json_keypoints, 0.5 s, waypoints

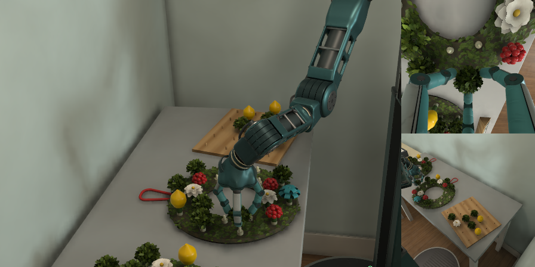R 396 390 930, 0 0 -100, -86 51 0, 50, tips 0 -33 152, 29 17 152, -29 17 152. Base. Camera 331 1445 1695, 12 -88 -45, -99 -10 -7
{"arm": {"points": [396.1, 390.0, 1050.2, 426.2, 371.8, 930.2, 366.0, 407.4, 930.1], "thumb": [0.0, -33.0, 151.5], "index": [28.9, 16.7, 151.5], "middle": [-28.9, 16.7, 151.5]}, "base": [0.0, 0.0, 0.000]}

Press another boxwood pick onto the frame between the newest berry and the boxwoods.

{"arm": {"points": [395.8, 390.0, 1036.8, 419.8, 375.7, 916.8, 372.3, 403.9, 916.7], "thumb": [0.0, -9.3, 141.5], "index": [-1.2, -0.8, 135.2], "middle": [1.1, -1.0, 135.4]}, "base": [-0.1, 0.0, 0.000]}
